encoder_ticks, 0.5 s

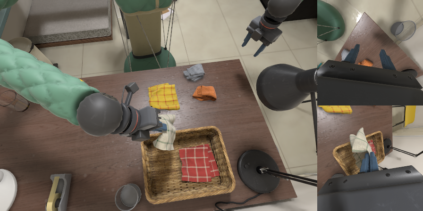R joints 101 42 -101 93 -58 56 -133, 863 -90 268, 6 61 -79, 8 79 61, 3. L joints 115 74 -119 129 92 -82 -15, 579 384 182, 0 0 -100, 93 37 0, 60. Torso joints 583. Base. Camera 989 -122 740, -39 8 -92, 22 97 -1
3195,2522,893,3102,1394,2680,531,3,3362,2891,689,3512,3094,1118,1873,60,583,0,0,2048

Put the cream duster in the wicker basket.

3166,2408,907,2952,1418,2692,492,2,3363,2892,690,3513,3094,1118,1874,60,583,0,0,2048
